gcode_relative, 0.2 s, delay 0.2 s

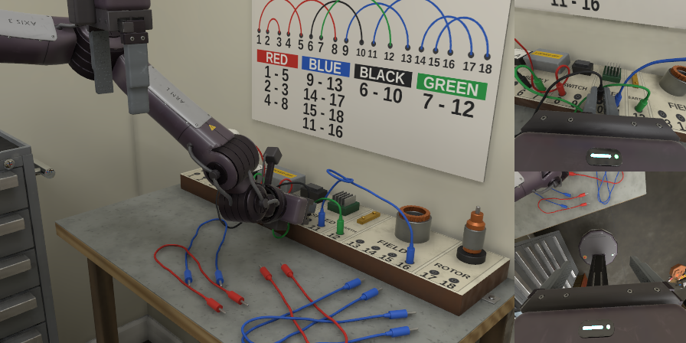R 302 -54 379, 0 0 -100, 0 -100 0, 110. L 718 139 72, 88 33 -36, 35 -94 0, 11. Base. Camera 106 -675 512, 49 80 -34, 85 -52 0

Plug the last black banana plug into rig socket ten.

T2 G91 G1 X0.6 Y-0.5 Z-7.0 A0.0 B0.0 C0.0 S0.0
